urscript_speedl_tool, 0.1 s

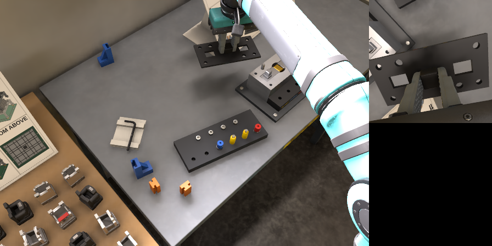R 120 654 670, -1 100 0, -97 -1 -24, 24. Camera 823, 0 84 54, 100 0 0

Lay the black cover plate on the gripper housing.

speedl(in_tool([0.067, -0.225, 0.022, -0.02, 0.01, -0.70]), a=5)
rq_move(255)
